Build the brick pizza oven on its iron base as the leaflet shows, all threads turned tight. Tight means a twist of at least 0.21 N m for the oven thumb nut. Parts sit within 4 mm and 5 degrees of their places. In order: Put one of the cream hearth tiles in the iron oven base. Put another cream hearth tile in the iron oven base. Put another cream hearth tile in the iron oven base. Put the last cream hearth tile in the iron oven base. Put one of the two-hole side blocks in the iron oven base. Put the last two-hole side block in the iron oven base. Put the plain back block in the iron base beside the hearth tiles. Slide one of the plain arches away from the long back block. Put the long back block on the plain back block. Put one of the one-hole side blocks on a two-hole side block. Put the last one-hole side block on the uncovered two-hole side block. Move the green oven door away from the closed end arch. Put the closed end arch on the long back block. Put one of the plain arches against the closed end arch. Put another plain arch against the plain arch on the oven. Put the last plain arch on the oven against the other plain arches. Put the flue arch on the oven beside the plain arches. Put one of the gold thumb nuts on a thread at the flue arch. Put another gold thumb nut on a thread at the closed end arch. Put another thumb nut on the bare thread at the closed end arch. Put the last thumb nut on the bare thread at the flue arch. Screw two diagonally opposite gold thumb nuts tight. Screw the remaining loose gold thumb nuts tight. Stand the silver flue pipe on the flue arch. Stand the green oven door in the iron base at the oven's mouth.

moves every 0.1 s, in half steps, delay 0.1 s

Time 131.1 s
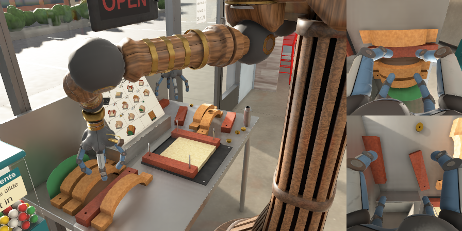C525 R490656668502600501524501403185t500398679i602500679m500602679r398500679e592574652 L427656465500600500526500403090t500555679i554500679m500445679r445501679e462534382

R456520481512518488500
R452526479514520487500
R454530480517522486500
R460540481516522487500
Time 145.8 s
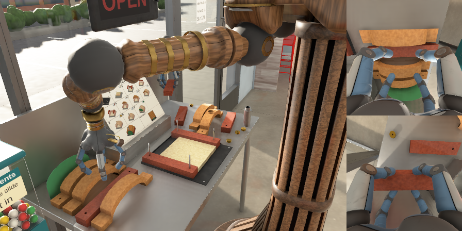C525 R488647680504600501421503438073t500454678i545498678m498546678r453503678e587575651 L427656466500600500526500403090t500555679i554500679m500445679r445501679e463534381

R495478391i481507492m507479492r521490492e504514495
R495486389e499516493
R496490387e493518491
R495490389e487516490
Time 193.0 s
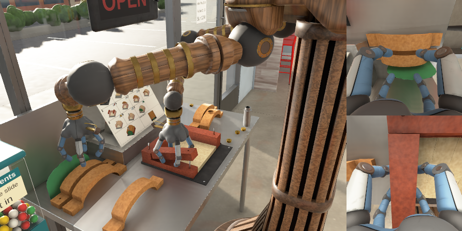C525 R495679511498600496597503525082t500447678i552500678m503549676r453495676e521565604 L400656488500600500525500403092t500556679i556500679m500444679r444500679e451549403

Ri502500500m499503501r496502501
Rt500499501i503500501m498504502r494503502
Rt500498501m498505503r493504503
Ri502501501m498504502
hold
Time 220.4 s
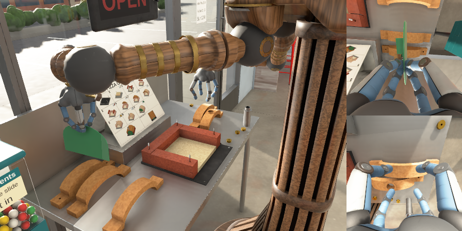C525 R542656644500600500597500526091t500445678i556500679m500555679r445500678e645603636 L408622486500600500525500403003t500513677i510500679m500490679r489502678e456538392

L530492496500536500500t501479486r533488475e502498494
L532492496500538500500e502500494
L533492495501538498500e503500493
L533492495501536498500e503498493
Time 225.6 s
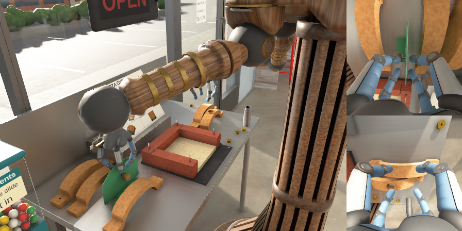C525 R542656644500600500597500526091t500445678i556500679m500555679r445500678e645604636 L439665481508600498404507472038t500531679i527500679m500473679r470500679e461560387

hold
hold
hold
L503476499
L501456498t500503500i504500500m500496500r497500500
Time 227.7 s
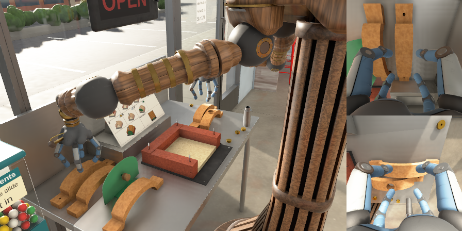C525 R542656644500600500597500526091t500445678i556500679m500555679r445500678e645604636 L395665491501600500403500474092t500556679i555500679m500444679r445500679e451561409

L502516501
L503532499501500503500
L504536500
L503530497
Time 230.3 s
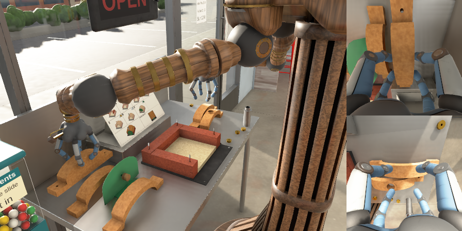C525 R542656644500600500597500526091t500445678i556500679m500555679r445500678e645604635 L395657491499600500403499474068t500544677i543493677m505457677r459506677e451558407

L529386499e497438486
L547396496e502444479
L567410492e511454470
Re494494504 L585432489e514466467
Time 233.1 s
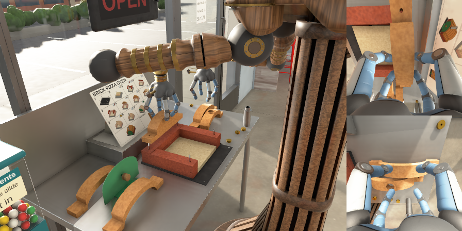C525 R542656644500600500597500526091t500445678i556500679m500555679r445500678e645603636 L482645558500600499403500475067t500544677i543493677m505458677r459507677e445555462

Le500498500
Le500494504
hold
L502486496
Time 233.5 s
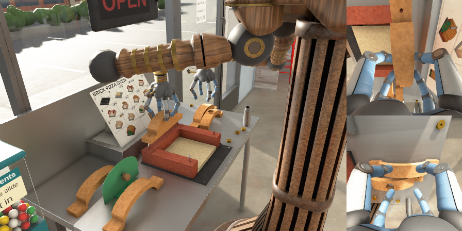C525 R542656644500600500597500526091t500445678i556500679m500555679r445500678e645603636 L482645558500600500403500475067t500544677i543493677m505458677r459507677e445556462

L502488496e499496502
L502490496503504499500e499496497
L501492494505506498500e501502494
L501492494505506498500e499502491
L501494494e500502496
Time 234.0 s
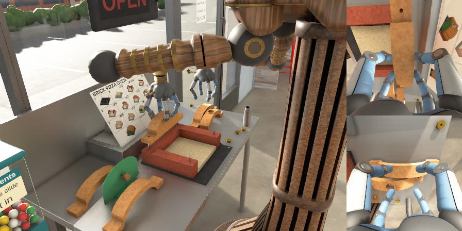C525 R542656644500600500597500526091t500445678i556500679m500555679r445500678e645603636 L482646558501600501403501477067t500544677i543493677m505458677r459507677e445556461

L502494496e501502503
L502498496e501502503
L502500496e502504505
L502496496e501502503
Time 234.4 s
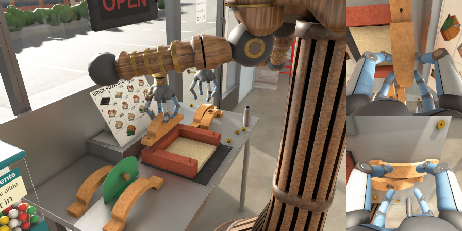C525 R542656644500600500597500526091t500445678i556500679m500555679r445500678e645603636 L481648558501600502402502479067t500544677i543493677m505458677r459507677e445557460

Le500500504
hold
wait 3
L500486496
hold
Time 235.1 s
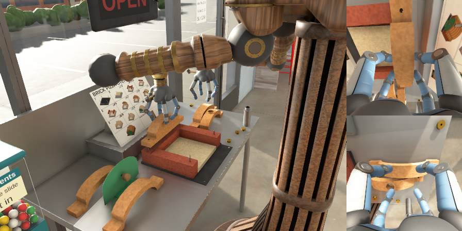C525 R542656644500600500597500526091t500445678i556500679m500555679r445500678e645603636 L481649558501600502402502479067t500544677i543493677m505458677r459507677e445558460

hold
hold
L502506496
L502522496e504516506
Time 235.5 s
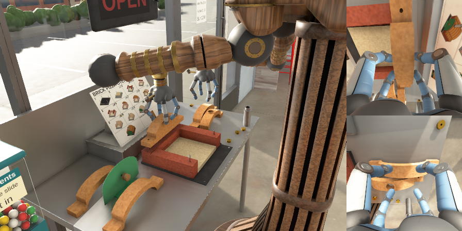C525 R542656644500600500597500526091t500445678i556500679m500555679r445500678e645603636 L481651558501600502402502479067t500544677i543493677m505458677r459507677e446559460

L502524494e504514506
L501522498t500483493i474504489m496524490r524496489e504512506
Lt500494498i491502497m499509497r509498497e502504505
Lt500501500i501500500m500499500r499500500
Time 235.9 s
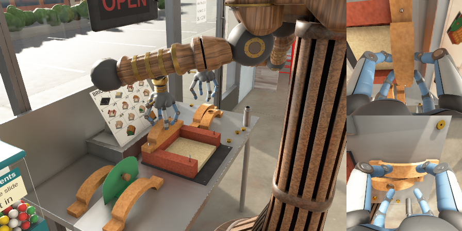C525 R542656644500600500597500526091t500445678i556500679m500555679r445500678e645603636 L481657558501600502402502479068t500545677i543492677m505457677r459508677e446562460

Lt500501500m500499500r498499500
Lt500501500i502501500m499498500r498499500
Lt500501500i502501500m499498500r498499500
Lt500506500i507502500m498493500r492497500
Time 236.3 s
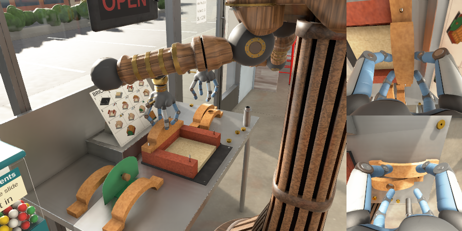C525 R542656644500600500597500526091t500445678i556500679m500555679r445500678e645603636 L481656558501600503402502479072t500547678i546492677m505455677r456508677e446561460

Lt500509500i510505501m497490501r488495501
L502500496t500508500i508506501m496492501r490494501
Lt500503501m497495501r494496501
Li502503501r498497501
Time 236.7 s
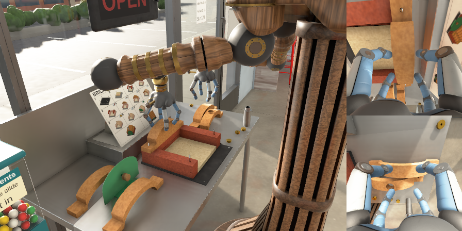C525 R542656644500600500597500526091t500445678i556500679m500555679r445500678e645603636 L482657557501600502402502479090t500556678i555497678m502446678r446502678e446561460

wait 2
Li500501500m499499501
hold
R503496499 L500494496
R516492509 L499480491
R533488521 L498464484
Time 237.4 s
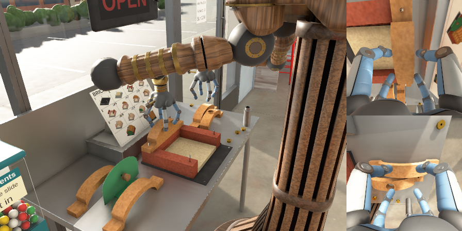C525 R543656645500600500597500526091t500445678i556500679m500555679r445500678e646603636 L481656557501600502402502479092t500556679i556500679m500444679r444500679e446561459

R550492535 L493454466
R564498545e550484491 L484450445
R575504554500498500500e558480488 L480458426499500502500
R581508559e560482482 L475468411
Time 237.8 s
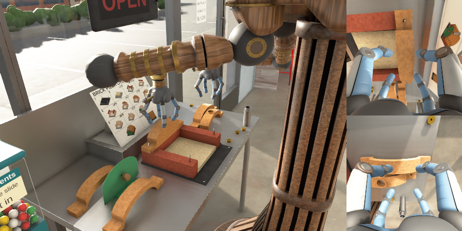C525 R553655652500600500597500526091t500445678i556500679m500555679r445500678e654601634 L480647550501600503402502479092t500556679i556500679m500444679r444500679e444556452

R585512560e556484481 L474478404499498502500
R583516560e552484481 L472484403
R580524558e544488480 L472490403499498502500
R573530553501498498500e535492480 L472494403499498502500
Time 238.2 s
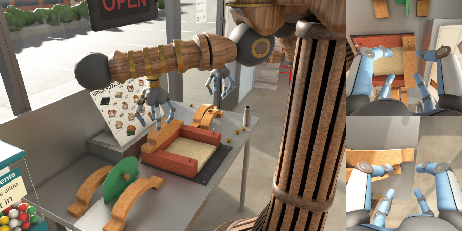C525 R573659668500600499596500527091t500445678i556500679m500555679r445500678e671597627 L473642528499600503403500478092t500556679i556500679m500444679r444500679e445549425

R551536537e520500485 L473496401499498502500
R529534519e508506491 L473498401501498503500
R509520504502500501500 L473498401
R503504499 L473500401499498502500e538476405
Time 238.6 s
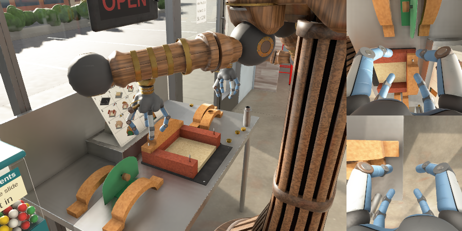C525 R583667675500600499596500528091t500445678i556500679m500555679r445500678e674598625 L467641506497600504403498476092t500556679i556500679m500444679r444500679e452546401

L473500401e543472410
L473500401499498502500e549472412
L475500402498496504500e553474412
L477502401
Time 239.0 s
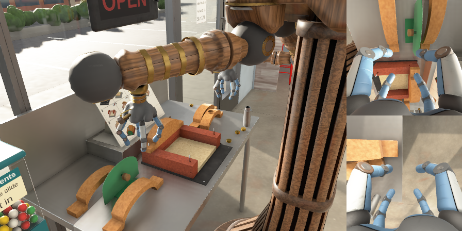C525 R583667675500600500596500528091t500445678i556500679m500555679r445500678e674598624 L461641485496600504403497475092t500556679i556500679m500444679r444500679e464540380

L479504402501498503500
L483510403501498503500
L491530414
L498554428499498502500
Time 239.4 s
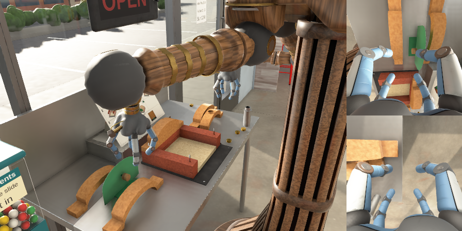C525 R583667675500600500596500528091t500445678i556500679m500555679r445500678e674597624 L456643463494600504404495473092t500556679i556500679m500444679r444500679e479537363

L500572454
L501580478
L501570492
L502548496
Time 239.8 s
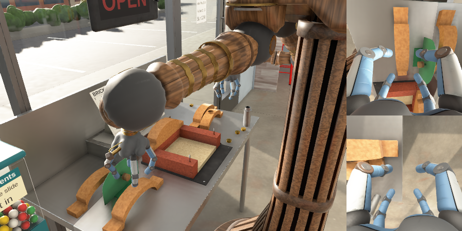C525 R583667675500600500596500528091t500445678i556500679m500555679r445500678e674597624 L456660455493600504404495473092t500556679i556500679m500444679r444500679e483547360

L503522499
hold
hold
L501498498
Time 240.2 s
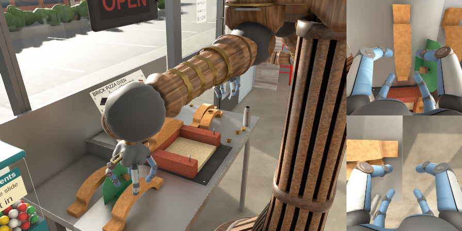C525 R583667675500600500596500528091t500445678i556500679m500555679r445500678e674597624 L456664455493600504404495472092t500556679i556500679m500444679r444500679e483550360

L501500498
hold
R501498498
R499498497 L500500500
hold
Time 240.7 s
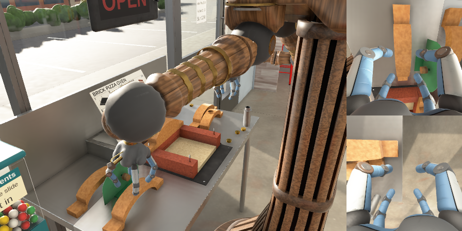C525 R583667675500600500596500528091t500445678i556500679m500555679r445500678e674597624 L456664455493600504404494472092t500556679i556500679m500444679r444500679e483550360

hold
L503500499
R503498499
R503504499
R500518500
R498526499
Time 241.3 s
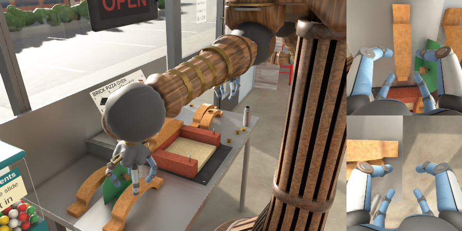C525 R582668675500600500596500528091t500445678i556500679m500555679r445500678e673598624 L456665455493600504404494472092t500556679i556500679m500444679r444500679e482550360

R499522497
R501516498
R503514499
R503516499
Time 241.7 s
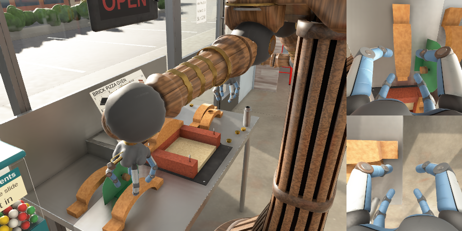C525 R582673675500600500596500528091t500445678i556500679m500555679r445500678e673600623 L456665455493600504404494472092t500556679i556500679m500444679r444500679e482550360

R501516498
R501514498e497502503
R503516499e498500504
R503516499
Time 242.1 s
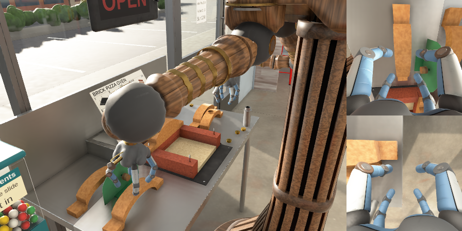C525 R582676675500600500596500528091t500445678i556500679m500555679r445500678e672601623 L456665455493600504404494472092t500556679i556500679m500444679r444500679e482550360

R501514498
R501514498
R503516499
R503516499
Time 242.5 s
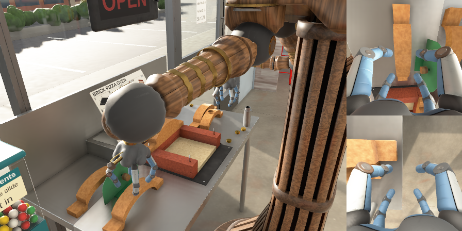C525 R582680675500600500596500528091t500445678i556500679m500555679r445500678e672603622 L456665455493600504404494472092t500556679i556500679m500444679r444500679e482550360

R501516498
R501516498
R501516498
R501516498
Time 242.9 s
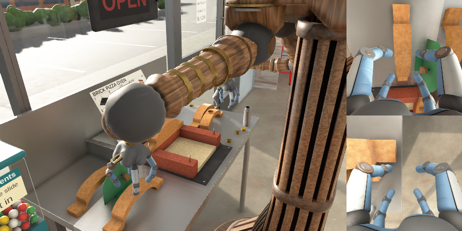C525 R582684675500600500596500528091t500445678i556500679m500555679r445500678e671604621 L456665455493600504404494472092t500556679i556500679m500444679r444500679e482550360

R500516500
R502514501
R503514499e497500503
R497512501
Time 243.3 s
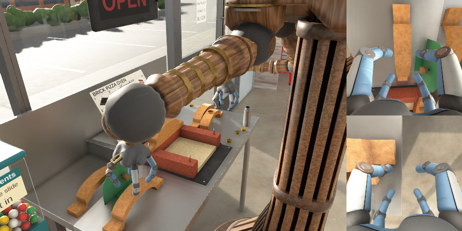C525 R582688675500600500596500528091t500445678i556500679m500555679r445500678e670606620 L456665455493600504404494472092t500556679i556500679m500444679r444500679e482550360

R491504507500498500500
R487500510500494500500
R486500512502494501500t500498501r499500501
R486498513502494501500t500497501
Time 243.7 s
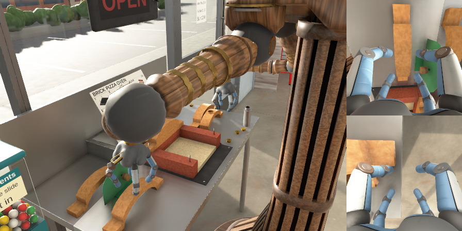C525 R580689677500600499595500531088t500447678i556500679m500555679r445500678e668605623 L456665455493600504404494472092t500556679i556500679m500444679r444500679e482550360

R483498514501494498500t500496501
R483500514501494498500t500496501
R484500513500494500500t500495501
R484500511502496501500
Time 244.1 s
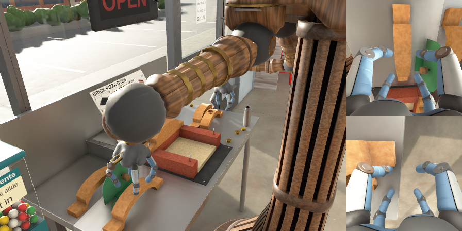C525 R577689679500600500594500535089t500447678i556500679m500555679r444500679e665604625 L456665455493600504404494472092t500556679i556500679m500444679r444500679e482550360

R484500513502496501500t500495501
R484500513500494500500t500494501
R484498513e481490520
R487498510501498498500t500495501
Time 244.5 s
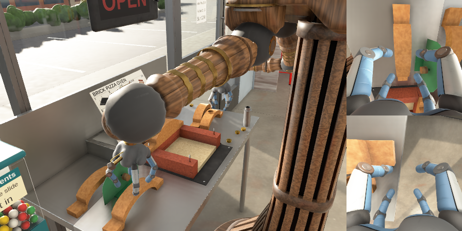C525 R574689682500600499592501540090t500445679i556500679m500555679r444500679e662604628 L456665455493600504404494472092t500556679i556500679m500444679r444500679e482550360

R494500504
R500488500
R504466495t500497501
R506438496t500500501e517478507
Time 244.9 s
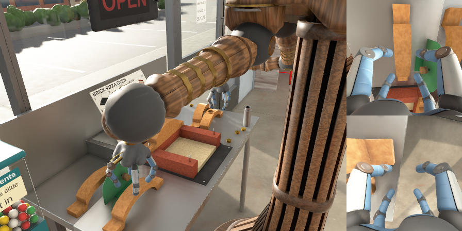C525 R572689683500600500591500541094t500441679i556500679m500555679r444500679e660602630 L456665455493600504404494472092t500556679i556500679m500444679r444500679e482550360

R505414498t500503499e517466516
R503412499e512466518
R501432498t500503499e507474514
R501458498t500501500e502482510
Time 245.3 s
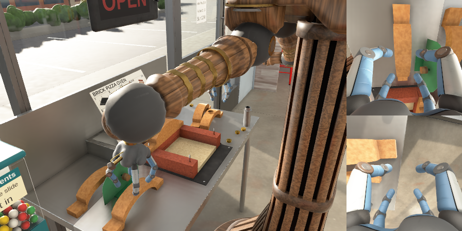C525 R573671683500600500591500541092t500444679i556500679m500555679r444500679e665595633 L456665455493600504404494472092t500556679i556500679m500444679r444500679e482550360

R501482498
R502496501500500500500
hold
hold
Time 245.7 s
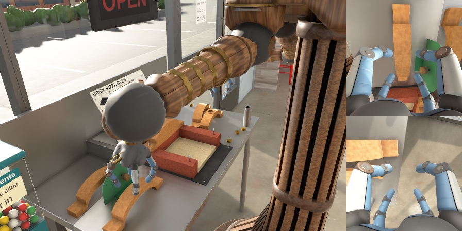C525 R573667683500600500591500541091t500444679i556500679m500555679r444500679e665594633 L456665455493600504404494472092t500556679i556500679m500444679r444500679e482550360

R492484488500498500500t500501500i499500500r502500500
R482472477500492500500
R473476471500480500500
R472484468499470497500
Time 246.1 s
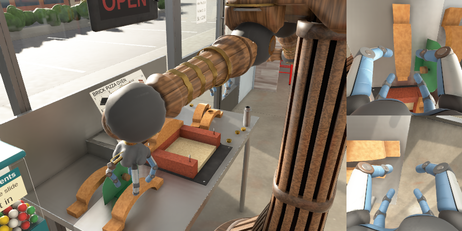C525 R570663680500600500589500545091t500445679i555500679m500555679r445500679e664593634 L456665455493600504404494472092t500556679i556500679m500444679r444500679e482550360

R472490468499466497500e482482521
R475494472498464499500e484478522
R478496475496464498500e483484519
R480496476496464498500e480490515
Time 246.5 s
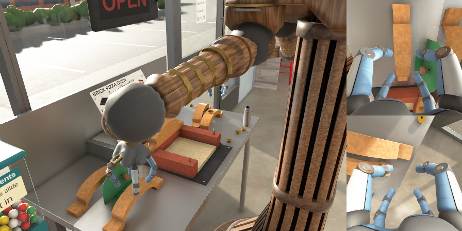C525 R564662673502600500574499567090t500445679i555500679m500555679r446500679e660589639 L456665455493600504404494472092t500556679i556500679m500444679r444500679e482550360

R480496476498464499500e480488515
R478496475498466499500e480486517
R478498475498466499500
R478498475498464499500
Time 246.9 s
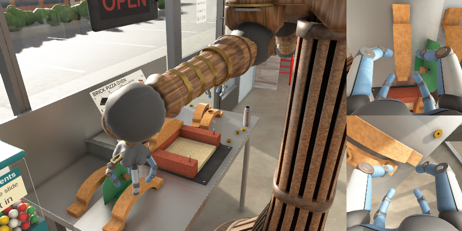C525 R560661669503600499556499583090t500445679i555500679m500555679r446500679e658587641 L456665455493600504404494472092t500556679i556500679m500444679r444500679e482550360

R478498475496464498500
R478498475496466498500
R479498473498466499500e475484518
R481498474498464499500
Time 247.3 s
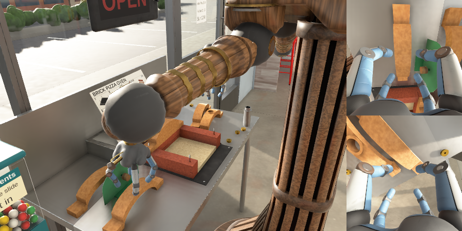C525 R555661664505600498531500595090t500445679i555500679m500555679r446500679e653585644 L456665455493600504404494472092t500556679i556500679m500444679r444500679e482550360

R480498476496464498500
R478500475496466498500
R478500475496466498500
R478500475496464498500
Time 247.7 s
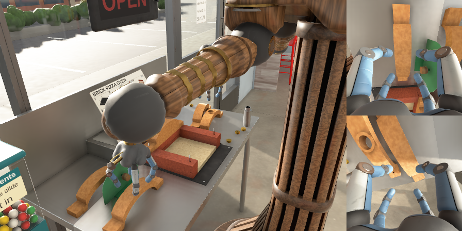C525 R549661658507600498501502600090t500445679i555500679m500555679r446500679e647582648 L456665455493600504404494472092t500556679i556500679m500444679r444500679e482550360

R478500475496464500500e470486513
R478500475496466500500
R477502473496466498500
R474504469496466498500
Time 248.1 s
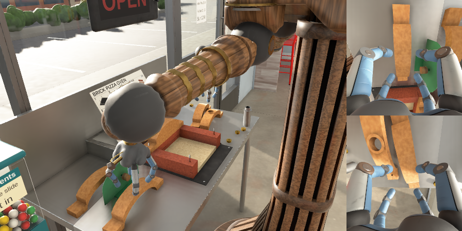C525 R544662653509600497477505597090t500445679i555500679m500555679r446500679e642579650 L456665455493600504404494472092t500556679i556500679m500444679r444500679e482550360

R472508468497474501500
R475512472497484501500
R486510483
R498502495
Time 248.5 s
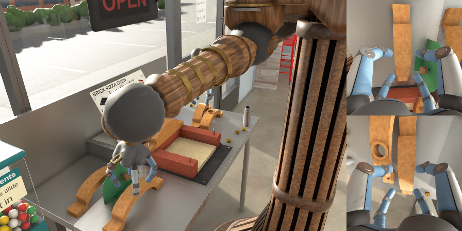C525 R538664646510599497457507590090t500445679i555500679m500555679r446500679e635580651 L456665455493600504404494472092t500556679i556500679m500444679r444500679e482550360

hold
hold
R500516500e493504501
R498534499e490512498
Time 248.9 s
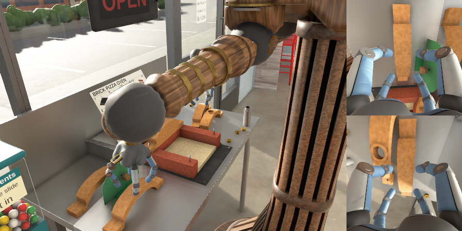C525 R538664646510599496457507590090t500445679i555500679m500555679r446500679e635580651 L456665455493600504404494472092t500556679i556500679m500444679r444500679e483550360

R501538498e489516495
R501534498
R501528498
R503522499
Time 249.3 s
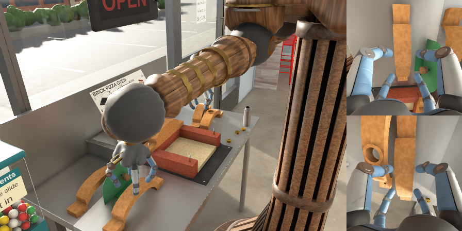C525 R537672646510599496457508590090t500445679i555500679m500555679r446500679e633583650 L456665455493600504404494472092t500556679i556500679m500444679r444500679e483550360

R503512499
hold
hold
Rt500503500i498500500m500497500r504500500
Rt500505500i496500500m500495500r506500500
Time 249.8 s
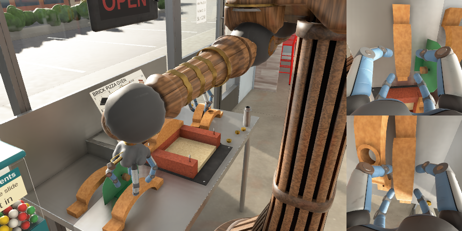C525 R537675646510599496457507590090t500445679i555500679m500555679r446500679e633585650 L456665455493600504404494472092t500556679i556500679m500444679r444500679e483550360

Rt500505500i496500500r506500500
Rt500500499i496500500m500495500r500500499
Ri496500500m500495500
Rt500499500i496500500
Rt500499500i495500500m499501500
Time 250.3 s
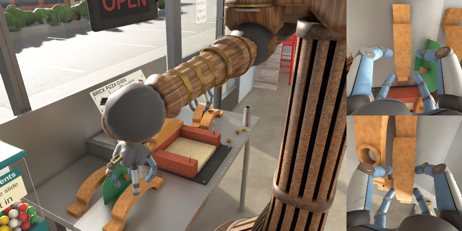C525 R537675646510599496457507590082t500447679i549500679m501548679r448499679e633585650 L456665455493600504404494472092t500556679i556500679m500444679r444500679e483550360

R503498499t500503500i496500499m499495499r505501499
Rt500510497i488500496m499486495r515501496
Rt500516496i480499493m500477492r523501493
R503494499t500516495i478499492m499476491r524501492
R501476498m498478492
R500454500i480497492m496479492r520503493
